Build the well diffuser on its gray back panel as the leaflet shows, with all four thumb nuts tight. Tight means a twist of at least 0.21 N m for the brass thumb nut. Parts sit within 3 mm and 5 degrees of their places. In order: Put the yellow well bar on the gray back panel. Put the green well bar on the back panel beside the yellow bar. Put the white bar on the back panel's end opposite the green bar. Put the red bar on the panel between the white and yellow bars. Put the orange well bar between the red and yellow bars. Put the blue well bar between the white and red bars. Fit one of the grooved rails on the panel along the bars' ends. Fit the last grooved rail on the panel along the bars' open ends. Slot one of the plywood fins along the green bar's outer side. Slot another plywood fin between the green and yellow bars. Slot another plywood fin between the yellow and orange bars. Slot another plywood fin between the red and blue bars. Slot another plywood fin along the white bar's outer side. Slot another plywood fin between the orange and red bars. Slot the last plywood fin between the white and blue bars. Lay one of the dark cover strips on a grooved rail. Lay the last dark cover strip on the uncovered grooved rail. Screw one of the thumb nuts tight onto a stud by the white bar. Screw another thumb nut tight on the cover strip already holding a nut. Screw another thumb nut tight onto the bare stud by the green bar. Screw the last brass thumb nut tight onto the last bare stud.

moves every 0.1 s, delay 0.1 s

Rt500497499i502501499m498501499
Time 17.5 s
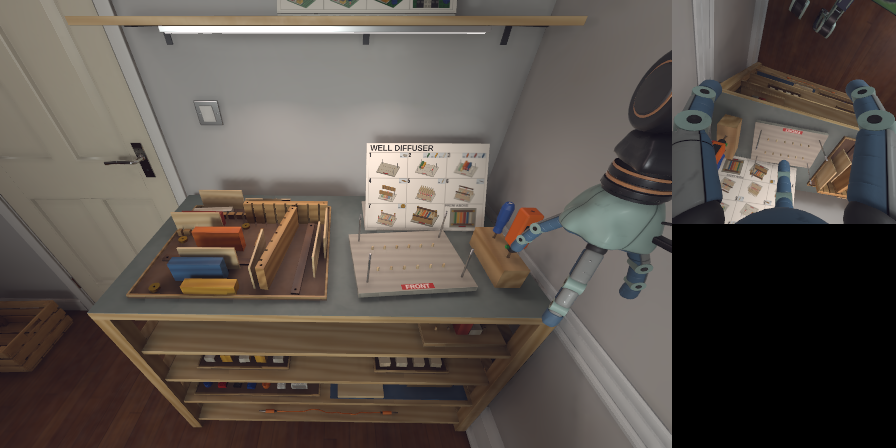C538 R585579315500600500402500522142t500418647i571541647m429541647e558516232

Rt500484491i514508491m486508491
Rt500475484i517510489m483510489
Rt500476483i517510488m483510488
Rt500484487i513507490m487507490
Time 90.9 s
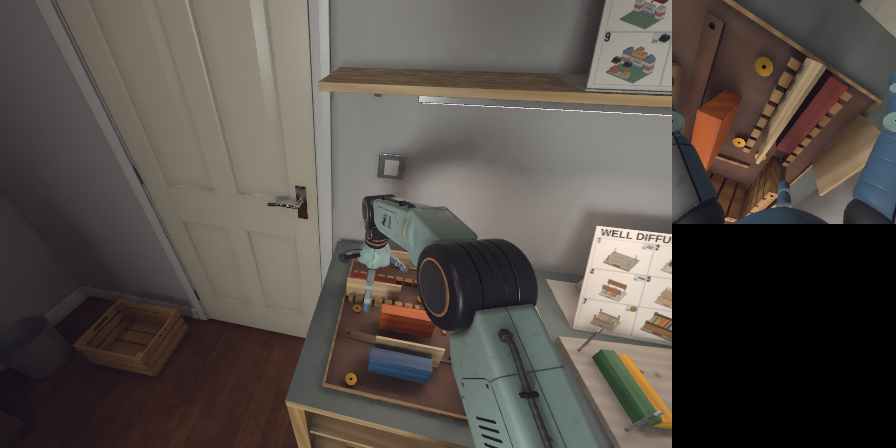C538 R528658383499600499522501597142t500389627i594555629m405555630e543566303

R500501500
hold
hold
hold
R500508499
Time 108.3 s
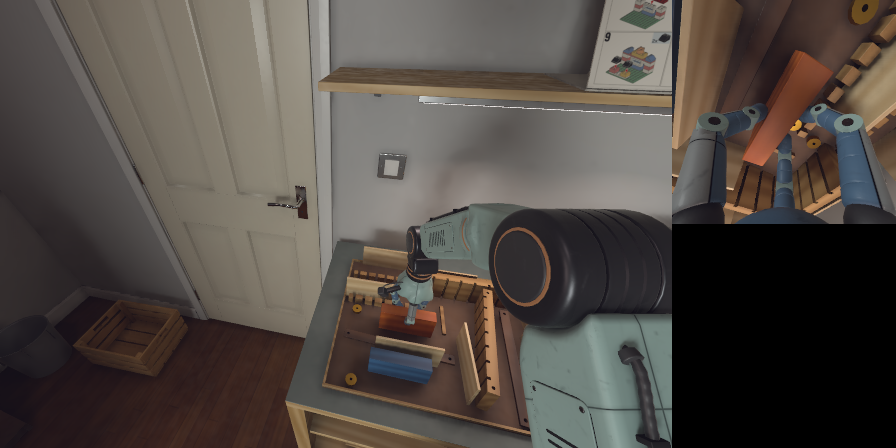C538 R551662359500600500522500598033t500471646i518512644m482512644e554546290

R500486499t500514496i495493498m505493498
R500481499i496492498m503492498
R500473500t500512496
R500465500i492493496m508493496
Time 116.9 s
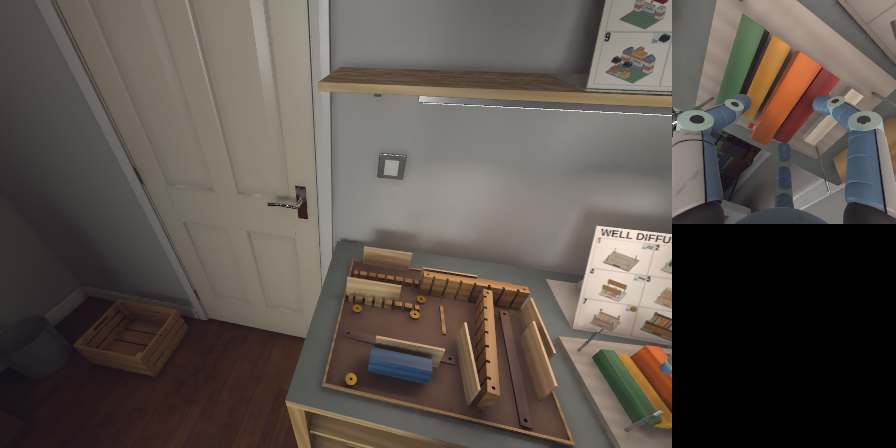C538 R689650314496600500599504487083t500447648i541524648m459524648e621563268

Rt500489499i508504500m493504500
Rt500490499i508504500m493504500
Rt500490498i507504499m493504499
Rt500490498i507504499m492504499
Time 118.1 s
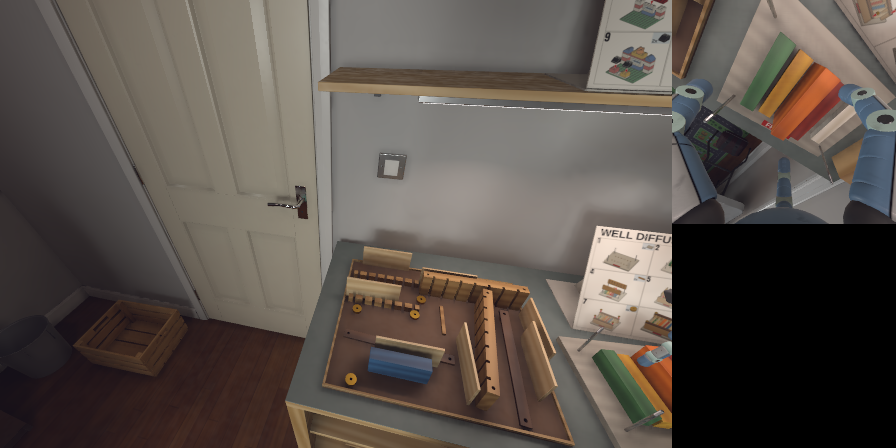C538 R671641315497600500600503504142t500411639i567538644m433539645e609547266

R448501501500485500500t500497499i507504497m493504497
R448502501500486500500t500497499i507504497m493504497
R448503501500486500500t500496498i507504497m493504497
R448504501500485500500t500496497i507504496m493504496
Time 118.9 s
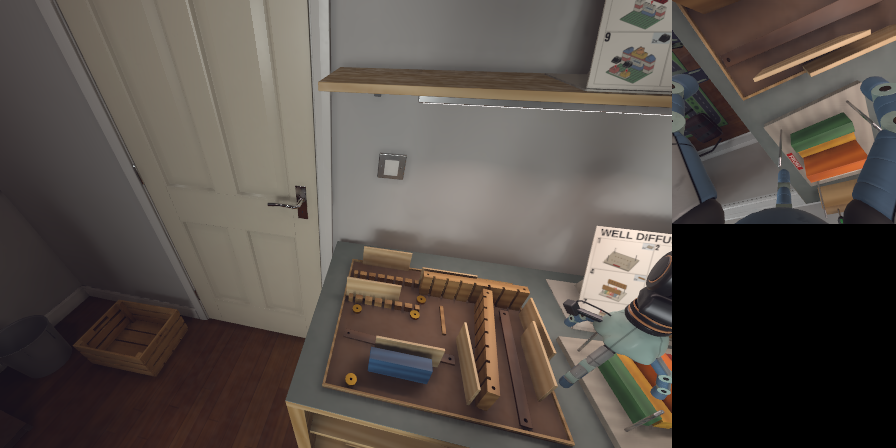C538 R628644315499600500589501545142t500401634i580546638m419547638e583529261

R447504501500486501500t500492495
R448504501500486501500t500492494i503502499m498502499
R448504501500485500500t500494495i503502498m497502498
R448504501500485500500i503502498
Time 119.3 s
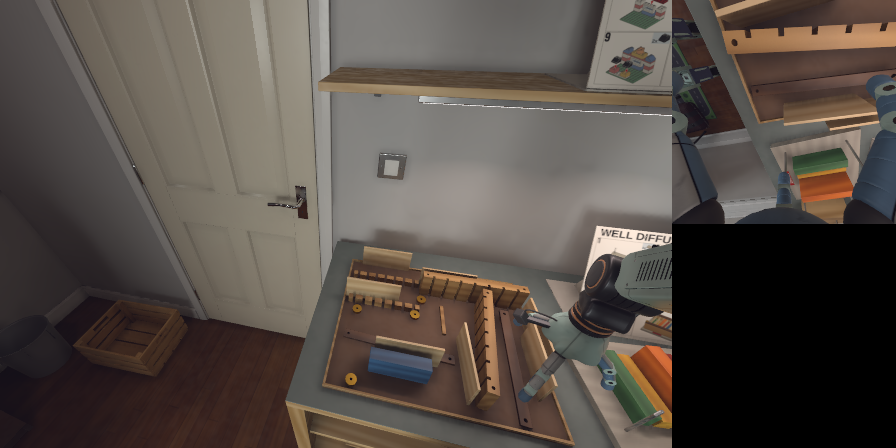C538 R604646315499600499577501563142t500391628i584549637m416549636e572524259

R448504501500486501500t500498499i503502498m497501498
R448504501500486501500m498501499
R449504501500486501500i502501499m498501499
R448504501500485501500i502501499
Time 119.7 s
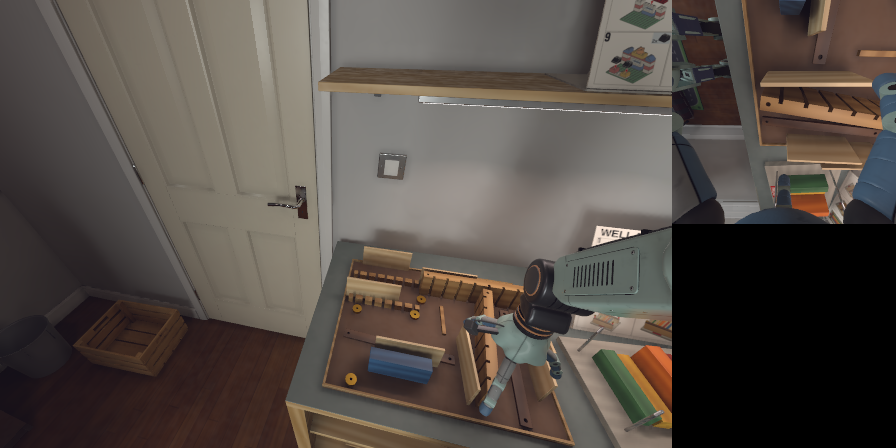C538 R582648316500600499561501579142t500388626i587551635m413551634e564522257

R448505501500485501500i502501499m498501499
R448505502500486500500i502501499
R448506502500486500500i502501499m498501499
R451506501500487501500i502501499m498501499
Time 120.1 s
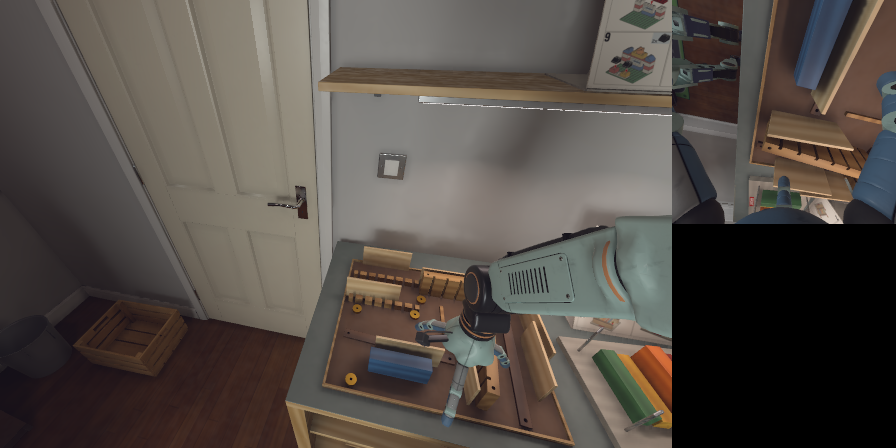C538 R558650316501600499542500591142t500388626i590552633m410552633e556522258

R456507501500488501500i502501498m498501499
R464508501500490501500i503501498m498501498
R472509501500492501500m498501498
R483509501500495501500m498501498
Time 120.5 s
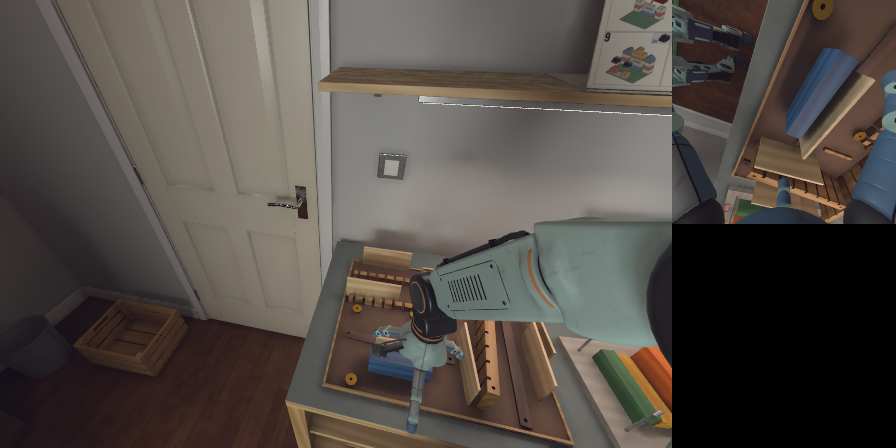C538 R539654316501600499525500597142t500388626i593554631m408553631e550524262

R492508501i502501498m499501499
Ri501501499
Rm499500500
Rm499500500
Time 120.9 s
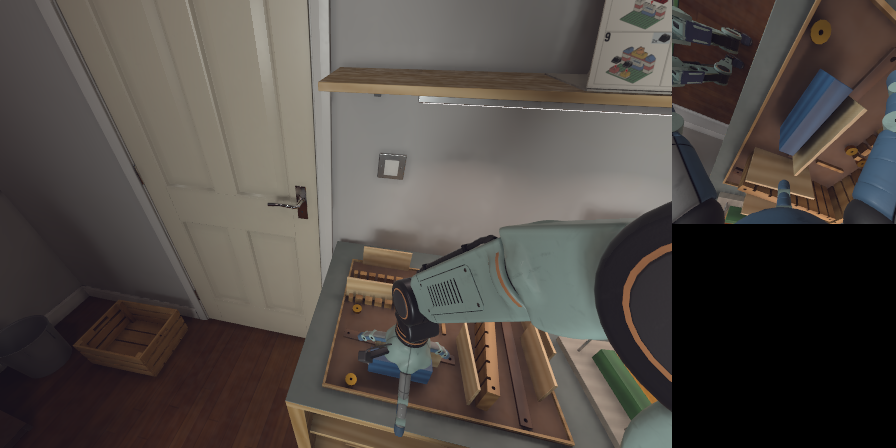C538 R537656316501600499523501597142t500388626i595555630m406554630e549525263

Rm499500499
Rm499501499
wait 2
R501508500500499500500
R501516500
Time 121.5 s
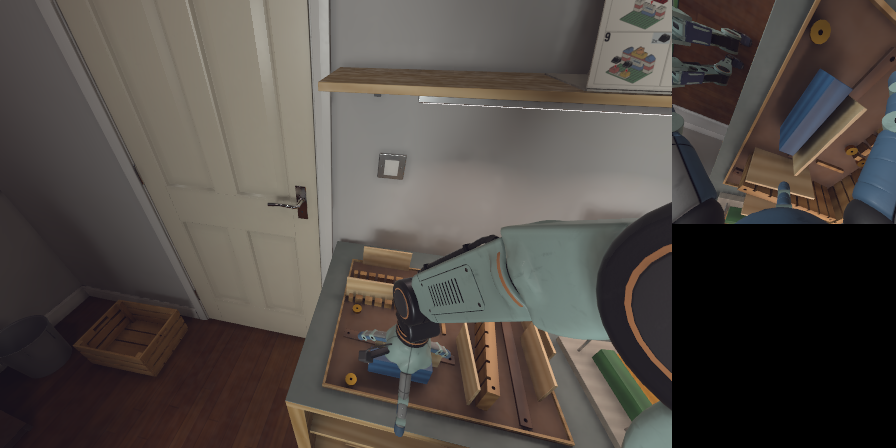C538 R537657316501600499523500597142t500388626i595555630m405555629e549526265

R501521500
R501522500
R501518499500499501500
R501511500
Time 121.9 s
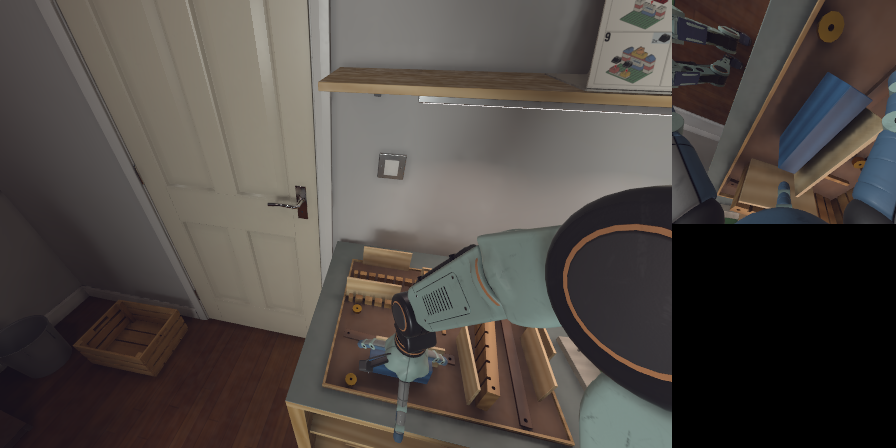C538 R538666316500600499522501598142t500388626i595555630m405555629e549530271

R501505500
hold
hold
Ri495497505m505497505
Ri485492512m515491513
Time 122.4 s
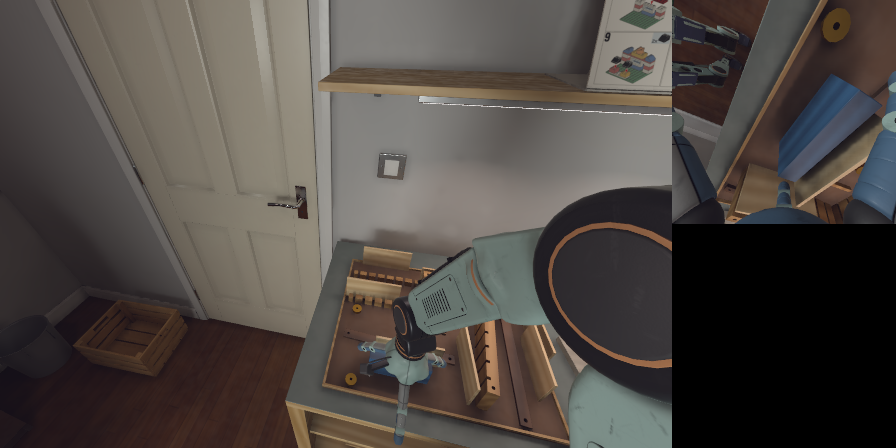C538 R538667316500600499521501598142t500388626i594554630m405555630e549530272

Ri484491512m516491512
Ri483490511m516490511
Ri483490509m517490509
Ri482490509m518491509
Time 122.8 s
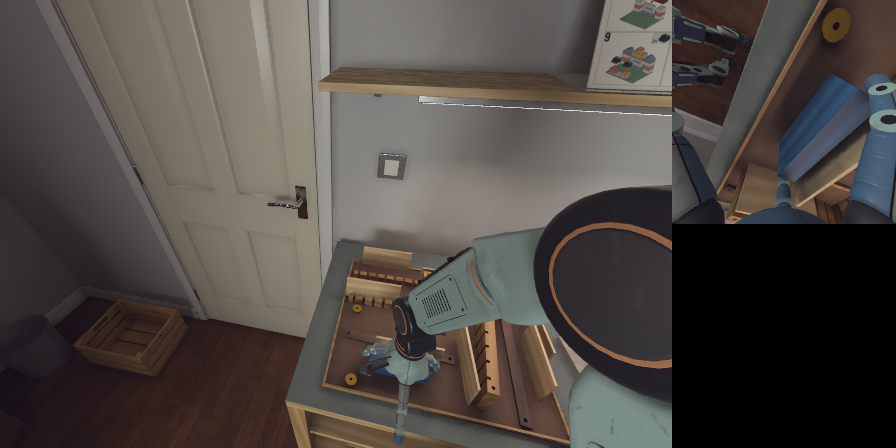C538 R538667316500600499521501598142t500388626i581545641m418545640e549530272

Ri481492508m520493508
Ri480495508m519495508
R500502499
Ri480497507m518497507
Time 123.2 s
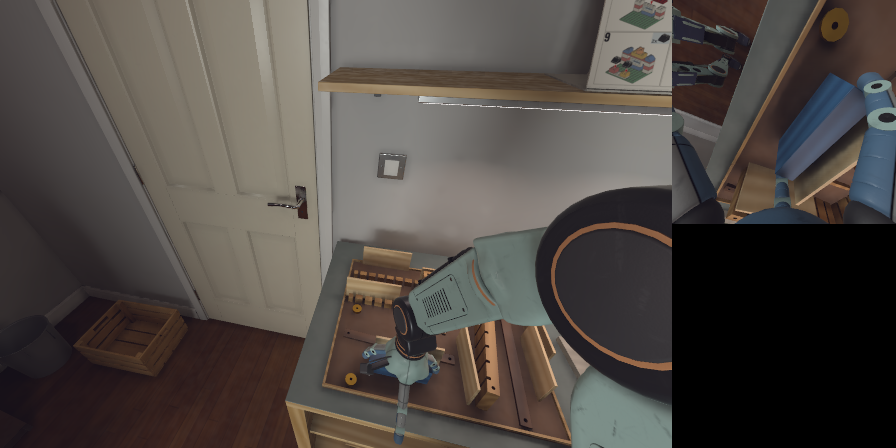C538 R538667316500600500521500598142t500388626i580542642m419543641e549530272

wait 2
R501500502
R501497504
R501494503
R500492501
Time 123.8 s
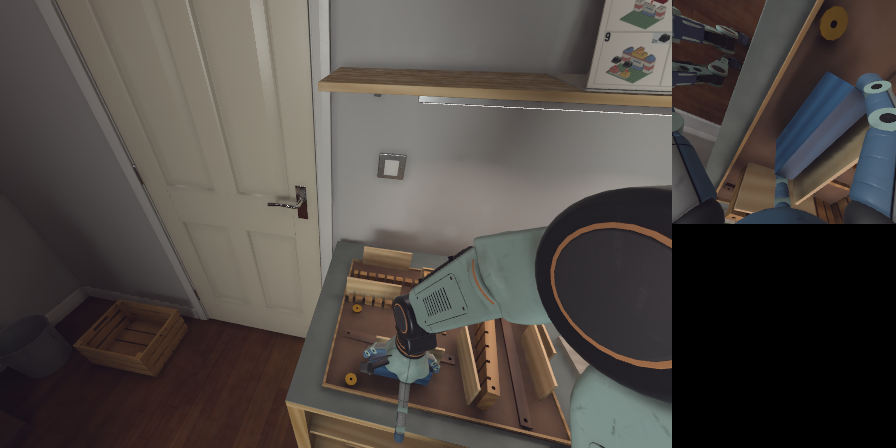C538 R538666317500600499521501598142t500388626i580542642m419542641e549530271

R500489500
R500487500
R500491500
hold
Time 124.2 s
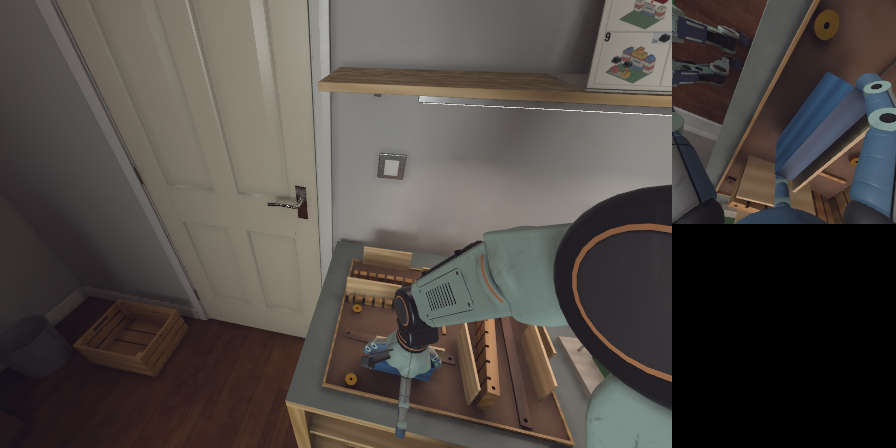C538 R538661317500600499521501598142t500388626i580542642m419542641e549528268

hold
R500492500
R501482500
R502473499501501500500
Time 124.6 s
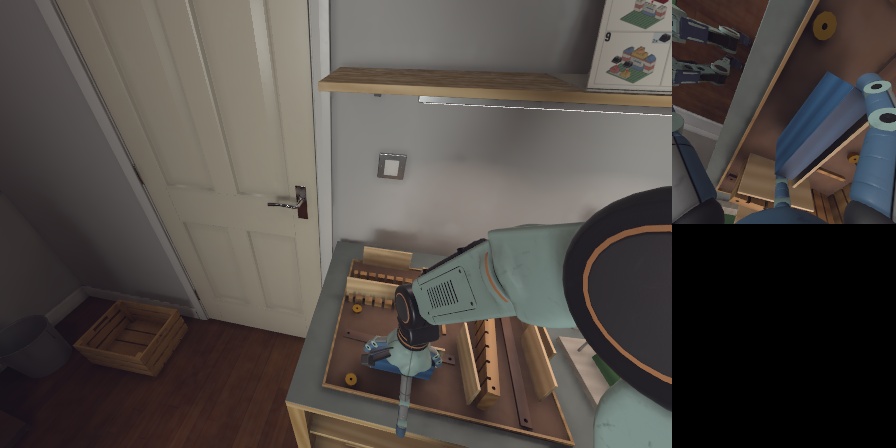C538 R538659317500600499521501598142t500388626i580542642m419542641e550526265

R504468499
R511461500500503500500
R519457500499506500500
R529461499500508500500
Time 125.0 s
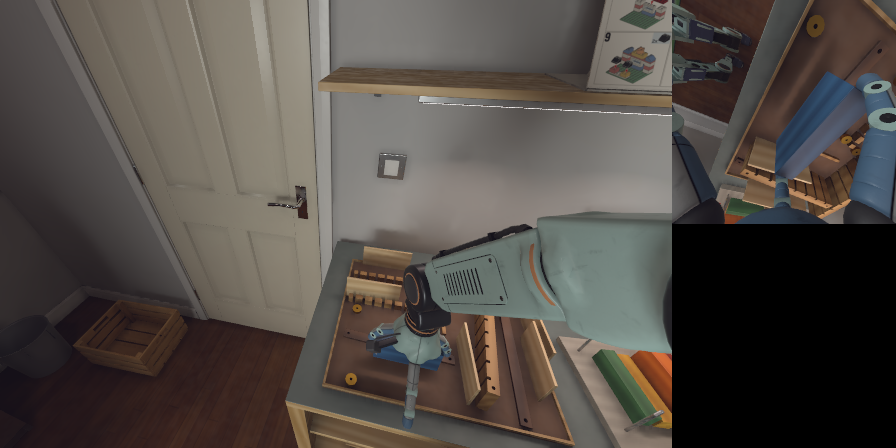C538 R542643317500600500525500597142t500388626i580542642m419542641e553520253

R538468498500510499500
R544477499500512499500
R548485499499513499500
R551492499499514499500
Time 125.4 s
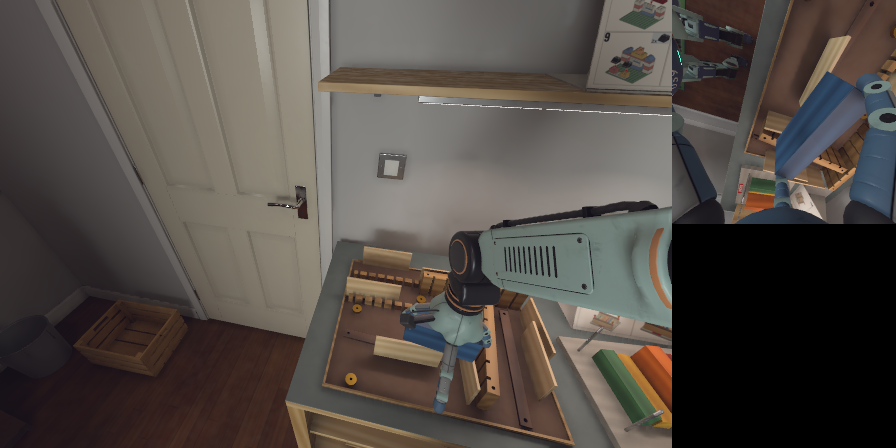C538 R559631317499600500541500591142t500388626i580542642m419542641e558518246

R551496499500514499500
R552499499500514499500
R551501498500514499500
R552501499500514499500
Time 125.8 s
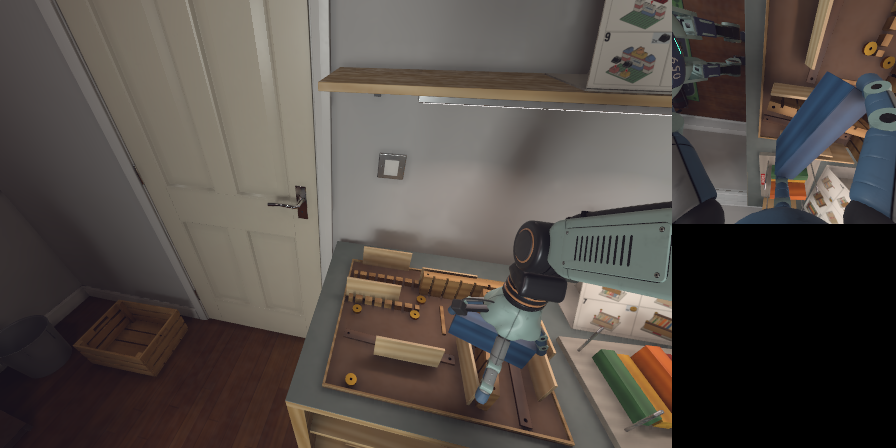C538 R582629316499600499559501581142t500388626i580542642m419542641e563518247

R552500499500514499500
R553500499500514499500
R552501498500514499500
R552501498500514499500
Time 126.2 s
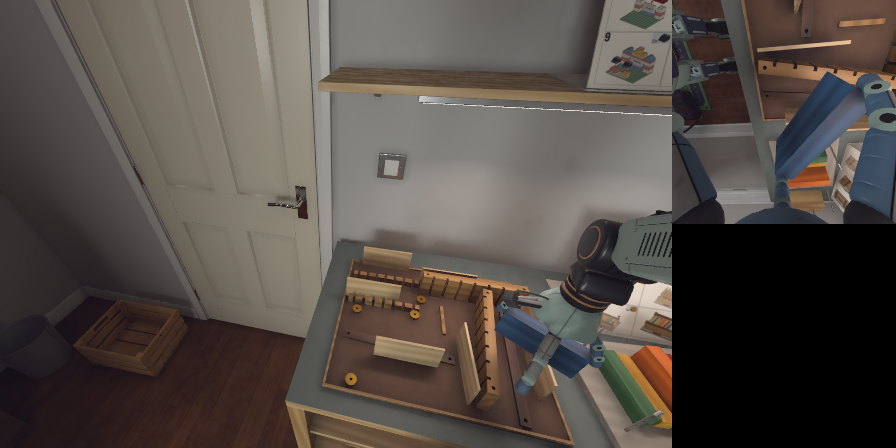C538 R607629316498600499577502564142t500388626i580542642m419542641e570521252

R552500499500514498500
R553500499500514498500
R552501499500514499500
R551501499500514499500
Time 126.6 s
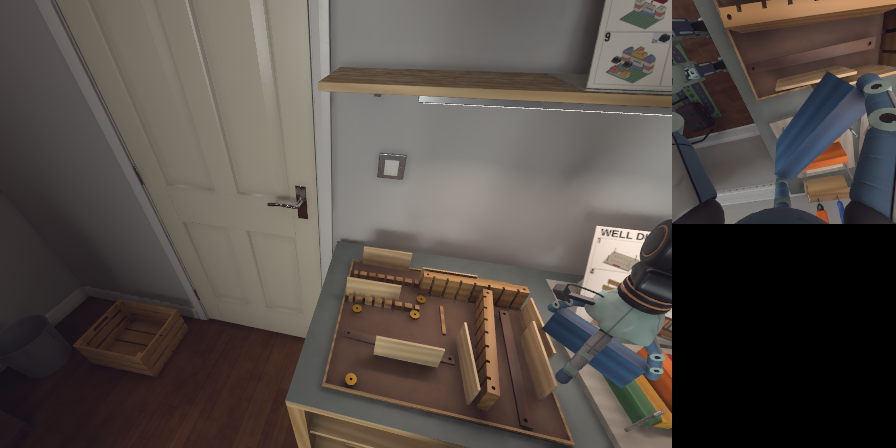C538 R628629315499600499587501549142t500388626i580542642m419542641e581526257

R551500499500514499500
R551500498500514499500
R551500498500514499500
R552500498500514499500
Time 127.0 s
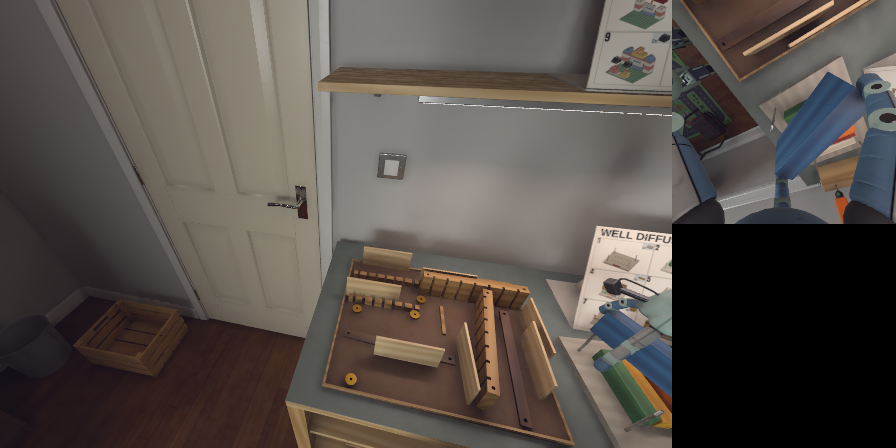C538 R653629314498600499597502526142t500388626i580542642m419542641e594533261

R551501499500514499500
R551503499500514499500
R550505498501513498500
R548509498501512498500
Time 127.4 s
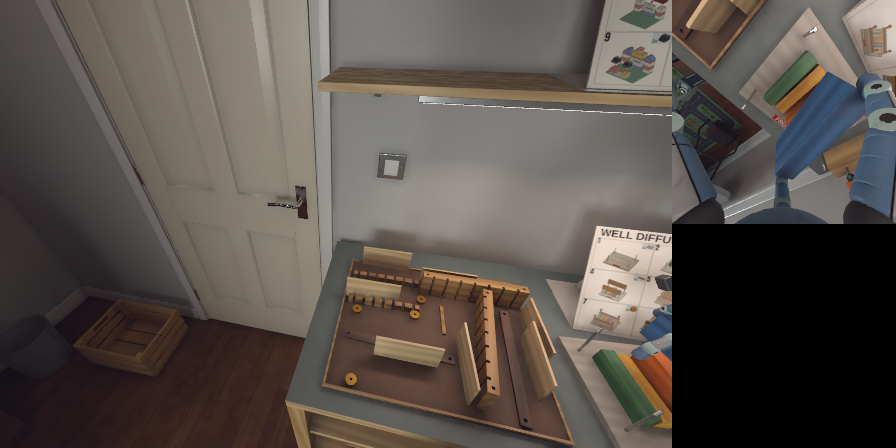C538 R673630314498600499600502507142t500388626i580542642m419542641e609546264

R544513499500512499500
R537520500500510499500
R528524499500507499500
R517525500500505499500
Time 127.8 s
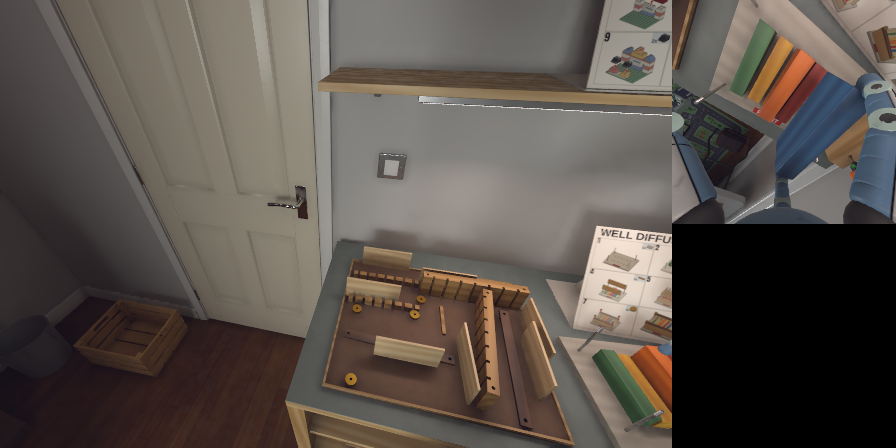C538 R691637314499600499600501490142t500388626i580542642m419542641e621562267

R509524500
R504518500501501499500
R501512500
R499505500
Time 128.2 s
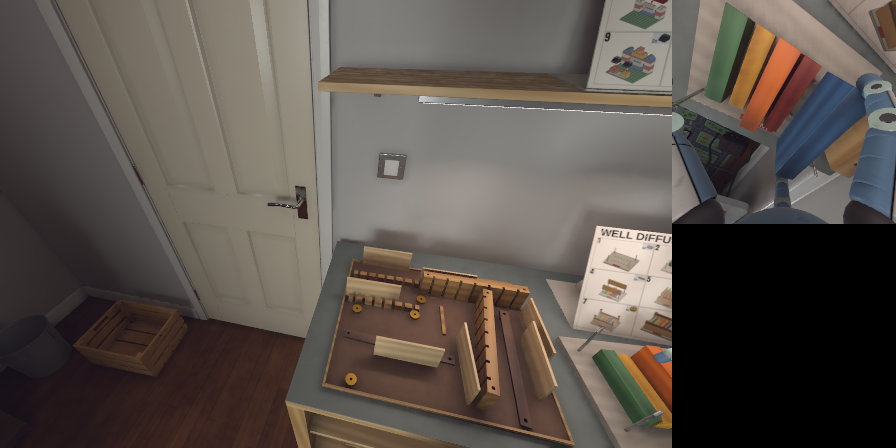C538 R695647314499600500599501487142t500388626i580542642m419542641e624566267

R500501500
R500499500
hold
hold
